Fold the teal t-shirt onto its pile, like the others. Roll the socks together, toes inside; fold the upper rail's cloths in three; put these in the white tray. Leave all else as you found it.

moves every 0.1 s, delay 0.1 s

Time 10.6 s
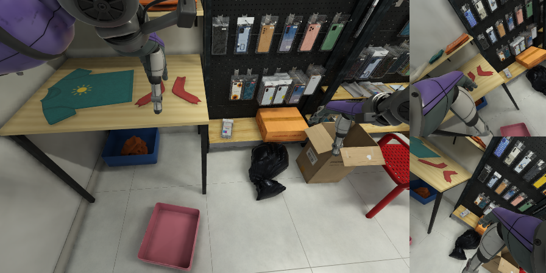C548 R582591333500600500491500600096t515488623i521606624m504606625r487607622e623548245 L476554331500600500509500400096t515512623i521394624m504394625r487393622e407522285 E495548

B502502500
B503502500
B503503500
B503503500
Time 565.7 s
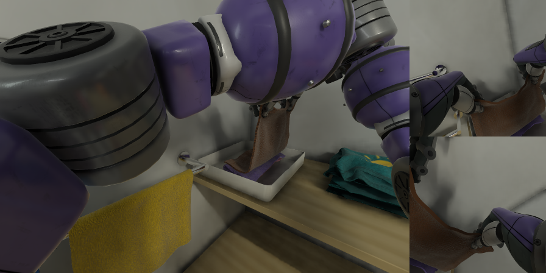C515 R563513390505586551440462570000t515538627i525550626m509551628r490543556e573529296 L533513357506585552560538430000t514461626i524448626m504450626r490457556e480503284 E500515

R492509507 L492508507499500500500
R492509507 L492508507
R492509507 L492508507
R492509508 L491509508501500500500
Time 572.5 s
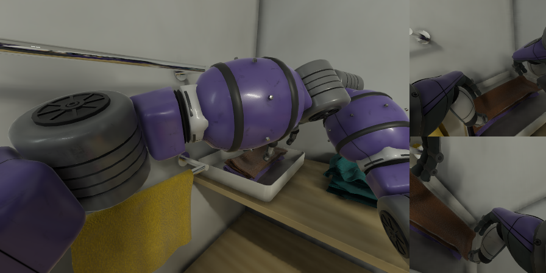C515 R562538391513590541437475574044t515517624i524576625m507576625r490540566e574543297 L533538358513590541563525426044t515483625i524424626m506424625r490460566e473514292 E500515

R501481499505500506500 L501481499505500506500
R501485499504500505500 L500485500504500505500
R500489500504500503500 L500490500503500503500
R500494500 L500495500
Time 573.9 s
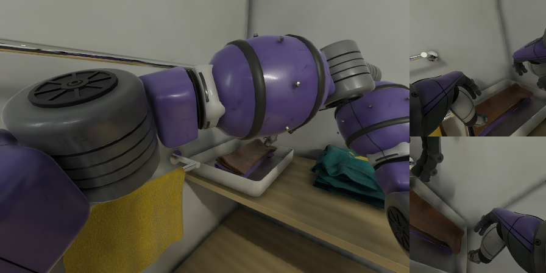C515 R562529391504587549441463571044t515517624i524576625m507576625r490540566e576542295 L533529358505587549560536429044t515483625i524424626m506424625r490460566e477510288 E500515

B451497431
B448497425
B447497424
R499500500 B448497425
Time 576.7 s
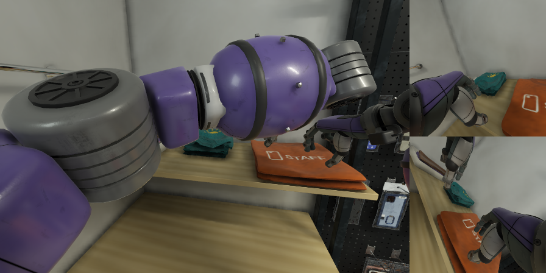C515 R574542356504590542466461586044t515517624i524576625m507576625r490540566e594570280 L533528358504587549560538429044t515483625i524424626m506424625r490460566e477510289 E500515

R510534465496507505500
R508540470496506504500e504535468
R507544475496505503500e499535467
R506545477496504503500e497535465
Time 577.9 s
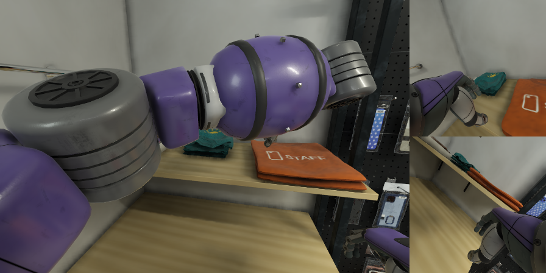C515 R583595319498595531494469595044t515517624i524576625m507576625r490540566e588610227 L533528358504587549560538429044t515483625i524424626m506424625r490460566e477510289 E500515

R499541471498502500500e472514453
R498541471498502500500
R498541471498502500500
R499541471498503500500
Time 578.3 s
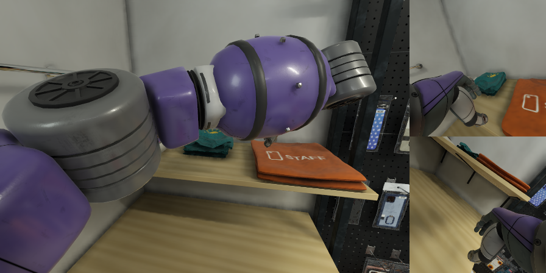C515 R582610309498596529496471596044t515517624i524576625m507576625r490540566e579614212 L533528358504587549560538429044t515483625i524424626m506424625r490460566e477510289 E500515

R499539472498503499500
R499532477e485492464
R499524483499501500500e498489472
R500512492e503492485
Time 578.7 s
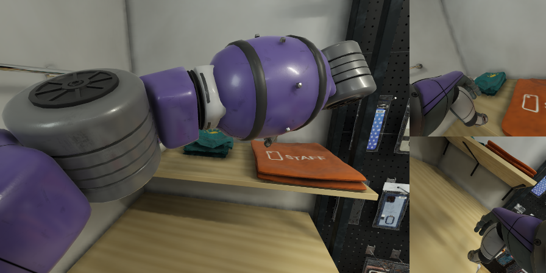C515 R582626297500596527500473596044t515517624i524576625m507576625r490540566e569613194 L533528358504587549560538429044t515483625i524424626m506424625r490460566e477510289 E500515

R500504498
hold
hold
E500502
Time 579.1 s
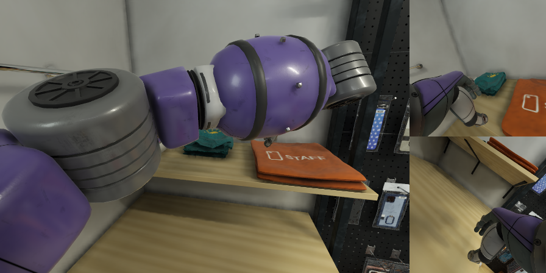C515 R582629295500597526500474597044t515517624i524576625m507576625r490540566e570611190 L533529358504587549560538429044t515483625i524424626m506424625r490460566e477510289 E500515

E500519
E500547
R500500500 E500576
E500591
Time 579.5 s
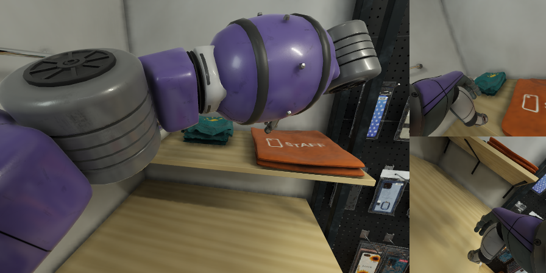C523 R582626295500597526500474597044t515517624i524576625m507576625r490540566e570607190 L533525358504587549560538429044t515483625i524424626m506424625r490460566e477507289 E500523

E500581
E500553
hold
hold
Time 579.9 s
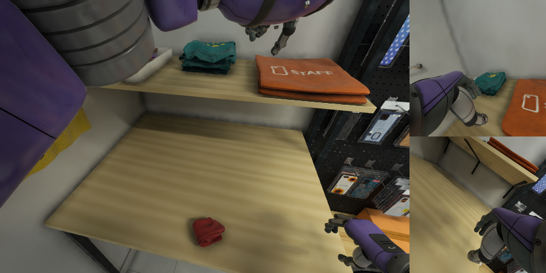C539 R582620297500597526500474597044t515517624i524576625m507576625r490540566e570601191 L533519359504587549560538429044t515483625i524424626m506424625r490460566e477501291 E500539

hold
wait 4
Lt500504500i500495501m500498500r500500501
Lt500513501i499488501m500490501r500501516
Lt500522500i498478500m499479501r498486542
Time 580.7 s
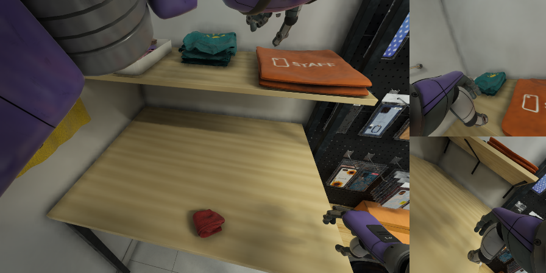C540 R582620297500597526500474597044t515517624i524576625m507576625r490540566e569601192 L533519360504587549560538429048t515485625i524421626m506423626r490460567e477500291 E500540

Lt500524499i498479499m498475500r497456553
Lt500517497m498480498r497441537
Li499492498r499449513
Lr501476500
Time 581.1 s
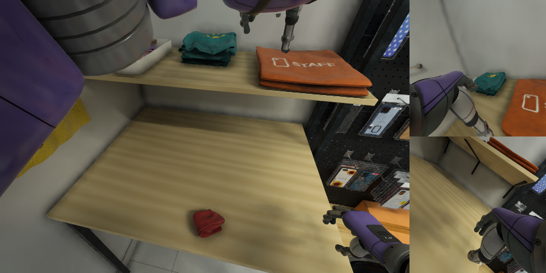C540 R582620297500597526500474597044t515517624i524576625m507576625r490540566e569601192 L533519360504587549560538429096t515510624i522397625m504396625r487412624e477500291 E500540

Lm500499500r501488498
hold
hold
hold
hold
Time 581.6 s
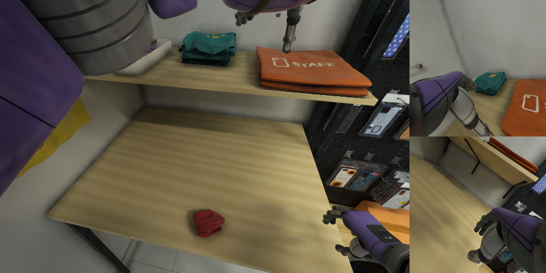C540 R582620297500597526500474597044t515517624i524576625m507576625r490540566e569601192 L533519360504587549560538429096t515512623i521394624m504393625r488394622e477500291 E500540

L501503500499501501500
L502510499497503502500
L504519497494506503500
L506527495490510504500e493516509
L508535492487513505500e492524512
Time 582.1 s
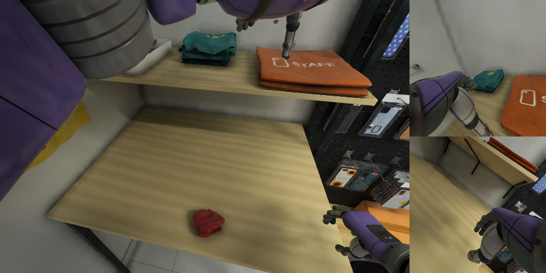C540 R582620297500597526500474597044t515517624i524576625m507576625r490540566e569601192 L534523359504589546556536425096t515512623i521394624m504393625r488393622e476502292 E500540

L509540490486516506500e492526513
L510544486485519506500e489529512
L510549482483522506500e489537513
L510548478483525506500e487541511
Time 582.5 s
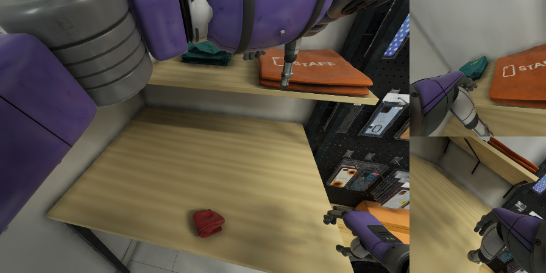C540 R582619297500597526500474597044t515517624i524576625m507576625r490540566e570601192 L537539354504596526534523409096t515512623i521394624m504393625r488393622e472513297 E500540

R500502499499500500500 L507551477484527505500e487548511
L506545473485529503500e484550507
L503544471486530501500e483555503
L500541470489531499500e482558498
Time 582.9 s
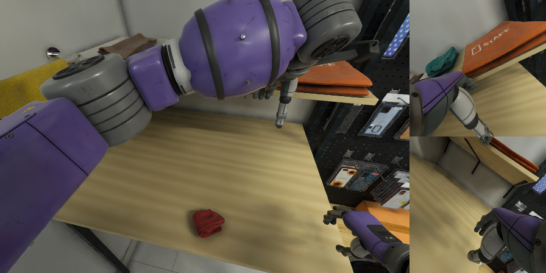C540 R582619296500597526500474597044t515517624i524576625m507576625r490540566e570601192 L541559343502600502496502400096t515512623i521394624m504393625r488393622e467531301 E500540

L496537472492530497500e481558493
L492534474494529496500e481559488
L487531476497527495500e481559483
L484529477499526494500e480558477
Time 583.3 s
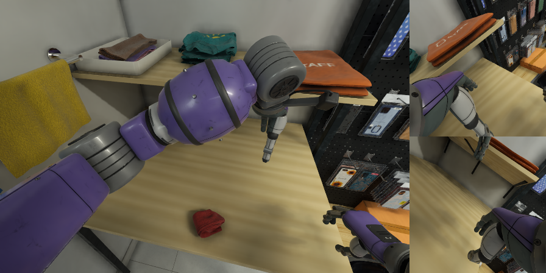C540 R582620297500597526500474597044t515517624i524576625m507576625r490540566e570601192 L539576330503599488453491412096t515512623i521394624m504393625r488393622e459556299 E500540

L480527479502524493500e480555472
L477525482505520493500e481550468
L474525483507517494500e481547465
L472524484508515495500e482543462
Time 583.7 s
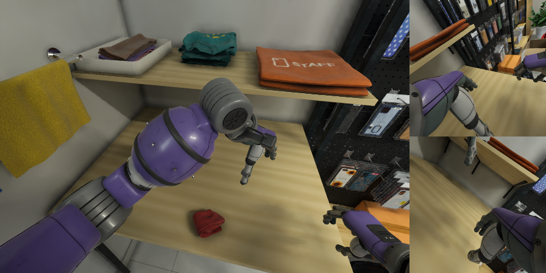C540 R582620297500597526500474597044t515517624i524576625m507576625r490540566e570601192 L532587322509599489426499433096t515512623i521394624m504393625r488393622e451579288 E500540

L472522486509513497500e484536462
L472520487509511498500e485530462
L472519487509509499500e486526463
L474517488509507500500e487521466
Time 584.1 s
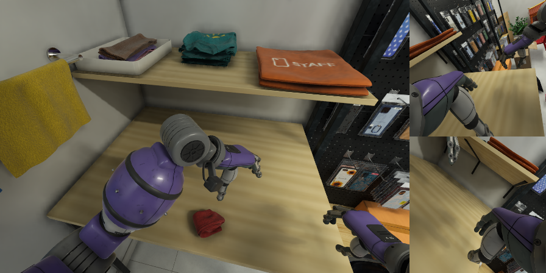C540 R582619297500597526500474597044t515517624i524576625m507576625r490540566e570601192 L520596316514599500414512449096t515512623i521394624m504393625r488393622e443595272 E500540

L476514489508505501500e489516470
L479511491507504502500e491512473
L482510492507504502500e492509477
L487507494505503502500e494506483
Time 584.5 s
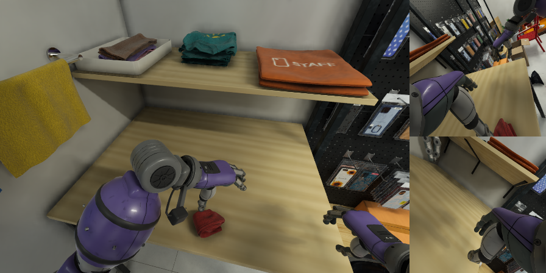C540 R582619297500597526500474597044t515517624i524576625m507576625r490540566e570601192 L509603311513598512410517459096t515512623i521394624m504393625r488393622e438604256 E500540

L490506495503502502500e496505488
L495503498502501501500e498502494
hold
L500500500
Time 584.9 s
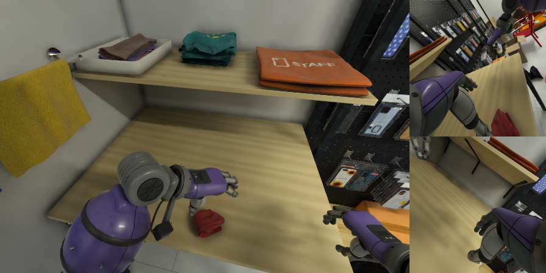C540 R582620297500597526500474597044t515517624i524576625m507576625r490540566e570601192 L505605310512598516409517463096t515512623i521394624m504393625r488393622e436605252 E500540

hold
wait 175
L499505500499500501500
L498511500499500502500
L497518499499500503500
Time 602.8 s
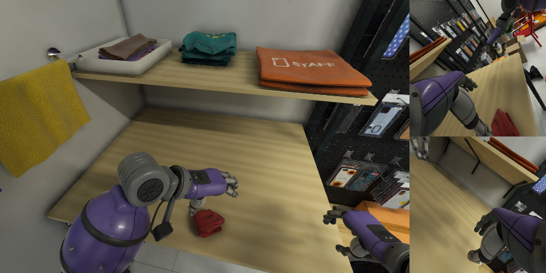C540 R582619297500597526500474597044t515517624i524576625m507576625r490540566e570601192 L505605310512598516409517463096t515512623i521394624m504393625r488393622e436605252 E500540

L496523499498500504500
L495525500498500505500
L496525500498500505500
L497523499498500504500
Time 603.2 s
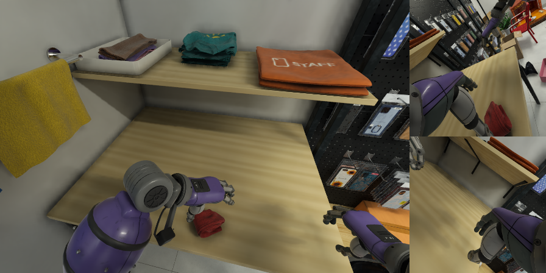C540 R582619297500597526500474597044t515517624i524576625m507576625r490540566e570601192 L503614309506599514408511462096t515512623i521394624m504393625r488393622e434605249 E500540

L498520500
L498519500
L499517500
L499517499
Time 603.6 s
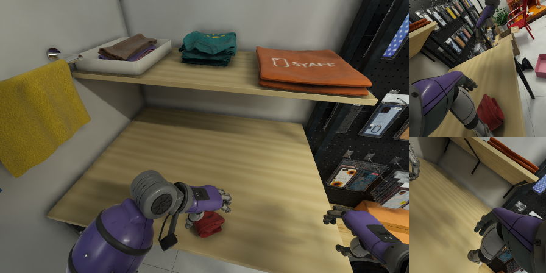C540 R582619297500597526500474597044t515517624i524576625m507576625r490540566e570601192 L502623309503599512408507462096t515512623i521394624m504393625r488393622e433606247 E500540

L500516500
L500516500
L500516500
L499514500e502502493
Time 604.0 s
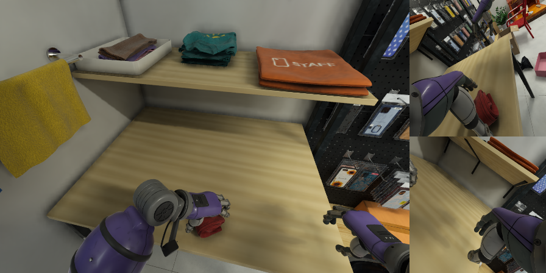C540 R582619297500597526500474597044t515517624i524576625m507576625r490540566e570601192 L502630309503599512408507462096t515512623i521394624m504393625r488393622e433607244 E500540

L499509500
L500505500
hold
hold
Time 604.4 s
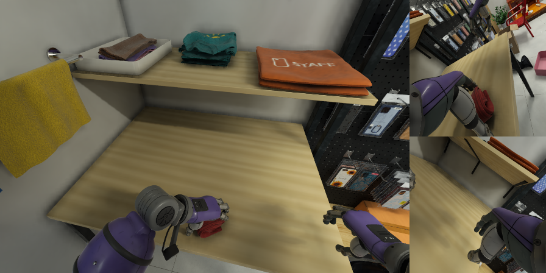C540 R582620297500597526500474597044t515517624i524576625m507576625r490540566e570601192 L502634309503599512408507462096t515512623i521394624m504393625r488393622e433607242 E500540

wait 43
L501500500t500489501i500505501m500506500r500505500
L502500501t500483501i500511501m500512500r500511500
L503500501t500484501i500512501m500512500r500512500
L503500501t500486500i500512500m500512500r500511500
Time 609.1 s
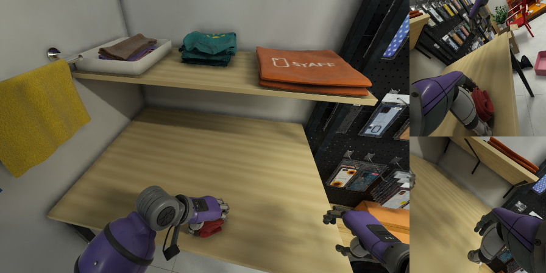C540 R582620297500597526500474597044t515517624i524576625m507576625r490540566e570601192 L502634309503599512408507462088t515502624i521400625m504399625r488399622e433607242 E500540

L503500501t500487500i500512500m500512500r500512500
L502500501t500487500i500511500m500512500r500512500
Lt500490500i500511500m500512500r500512500
Lt500497500i500511500m500511500r500511500
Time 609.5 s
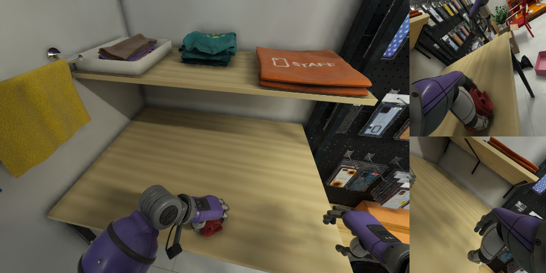C540 R582620297500597526500474597044t515517624i524576625m507576625r490540566e570601192 L503635310503599512408507462055t515486624i521416626m504415625r488415622e434607242 E500540

L500499500t500499500i500505500m500505500r500505500
Lt500502500r500505500
Lt500496500i500502500r500505500
Lt500492499i500505499m500502500
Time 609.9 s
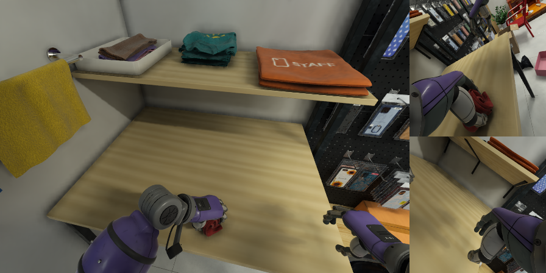C540 R582620297500597526500474597044t515517624i524576625m507576625r490540566e570601192 L503634310503599512408507462043t515482624i521424626m504424625r488424622e434607242 E500540

Lt500491499i500505499
Lt500493499i500505499m500504499r499503500
Lt500495500i500504500r499503500
Lt500498500i500502500m500503500r500504500
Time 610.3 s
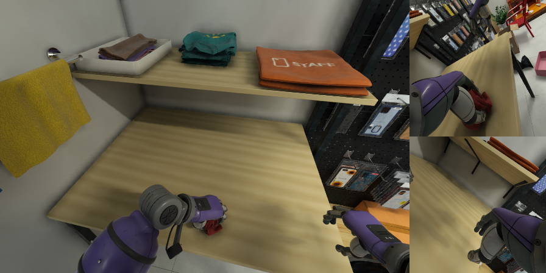C540 R582620297500597526500474597044t515517624i524576625m507576625r490540566e570601192 L503634310503599512408507462031t515474623i521430625m504427625r487430622e434607242 E500540

Lt500501500
Li500501500r500503500
Lm500501500
Lt500501500i500500501
hold
Lt500501501
Lr500501500
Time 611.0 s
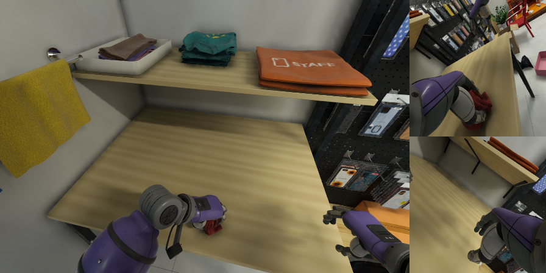C540 R582620297500597526500474597044t515517624i524576625m507576625r490540566e570601192 L503634310503599512408507462031t515476624i521431626m504429625r487434622e434607242 E500540

hold
Lt500499500m500501500r500502500
Li500501500
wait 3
Lm500501500
hold
L501498501
L501495501
L501492500r500501500
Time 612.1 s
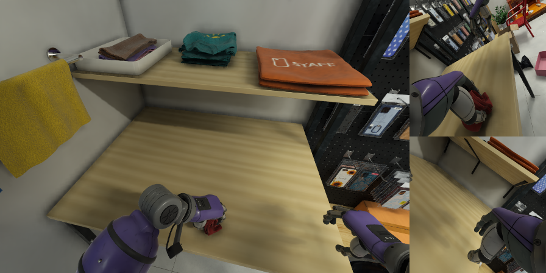C540 R582620297500597526500474597044t515517624i524576625m507576625r490540566e570601192 L504633310503599512408507462030t515476624i521431626m504431625r487436622e435607243 E500540

L501490500501500499500t500499500
L501489501501500498500
L500488501
L500488500500500499500i500501499
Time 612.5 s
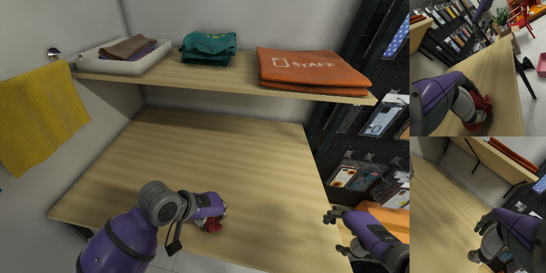C540 R582620297500597526500474597044t515517624i524576625m507576625r490540566e570601192 L504630310504599513408509462030t515476624i521431626m504431625r487436622e434607244 E500540

L501488500t500499500
L501487500501499499500i500501500
L501485500501499498500
L500483500502498497500
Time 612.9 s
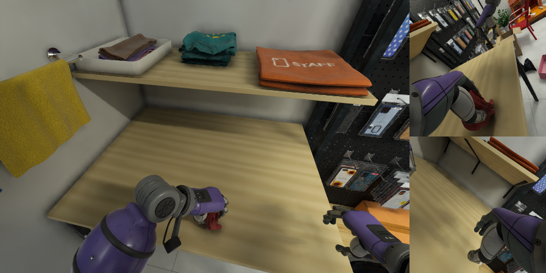C540 R582620297500597526500474597044t515517624i524576625m507576625r490540566e570601192 L504624310505599514408510462029t515475624i521432625m504431625r487436622e435607245 E500540

L500480501502496497500
L500479500502496497500m500501500
L501479500502496497500
L501479500502497497500t500499500r500501500
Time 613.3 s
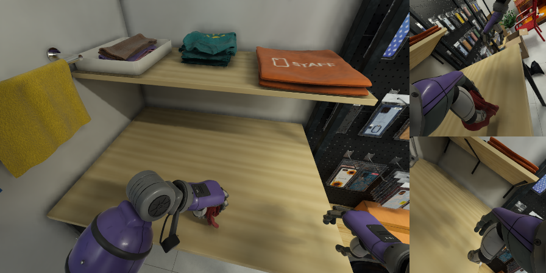C540 R582620297500597526500474597044t515517624i524576625m507576625r490540566e570601192 L504616310509598517411515458029t515475624i521432626m504431625r487436622e435607246 E500540

L500479500502497497500
L500483500502497498500
L500487500501498498500e506501501
L501493500500499499500i500501500
